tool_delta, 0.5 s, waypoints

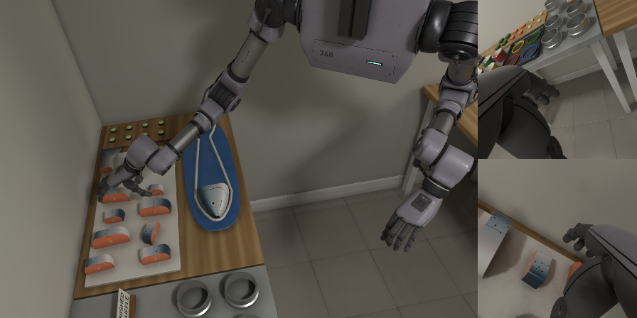R -449 928 842, 0 100 0, -100 0 -1, 96, tips 15 -34 109, 28 127 110, 5 128 110, -18 128 107, -44 120 88. L 376 877 630, 0 100 0, 84 0 55, 96, tips 15 12 123, 26 -105 124, 5 -106 125, -16 -106 122, -40 -102 103. Base. Camera 1027, -5 68 73, 100 8 0

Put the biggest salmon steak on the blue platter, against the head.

R500501499t500500500i500500500m500500500r500500500l500501499 L500499500 B517441601
